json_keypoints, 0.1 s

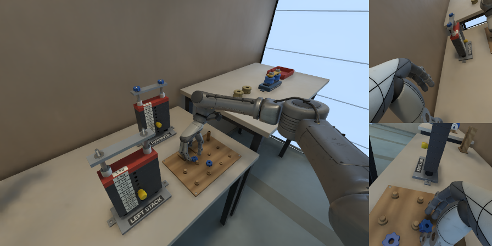R 609 -150 40, -31 -13 -94, -27 96 -4, 36, tips 14 25 134, 26 77 135, 6 77 135, -11 43 71. L 535 418 372, -1 0 -100, -91 42 0, 62, tips 12 -12 134, 26 -90 135, 7 -90 135, -11 -43 71. Base. Head -11 36. Camera 141 -16 569, 79 -15 -59, -19 -98 0
{"right": {"points": [646.5, -135.1, 153.5, 616.8, -177.3, 41.6, 601.7, -123.4, 39.3], "thumb": [14.4, 25.1, 133.9], "index": [26.1, 77.5, 135.2], "middle": [6.5, 77.2, 135.0], "ring": [-10.6, 43.1, 71.0]}, "left": {"points": [535.9, 418.7, 492.4, 498.0, 435.5, 372.6, 572.2, 400.9, 372.2], "thumb": [12.2, -11.8, 133.8], "index": [25.9, -89.7, 135.0], "middle": [7.2, -90.0, 135.0], "ring": [-10.7, -43.2, 71.1]}, "base": [0.0, 0.0, 0.000], "head": [-0.191, 0.625]}

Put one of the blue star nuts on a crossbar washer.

{"right": {"points": [645.9, -135.4, 141.2, 616.0, -176.9, 29.3, 601.1, -123.9, 27.1], "thumb": [14.5, 24.7, 134.8], "index": [26.0, 76.8, 135.2], "middle": [6.5, 76.6, 135.0], "ring": [-10.6, 43.6, 71.1]}, "left": {"points": [536.0, 418.9, 492.2, 498.4, 435.7, 372.3, 572.2, 401.2, 372.1], "thumb": [11.7, -11.6, 133.8], "index": [25.9, -89.6, 135.0], "middle": [7.2, -90.7, 134.9], "ring": [-10.8, -43.2, 70.7]}, "base": [-0.3, 0.0, 0.000]}
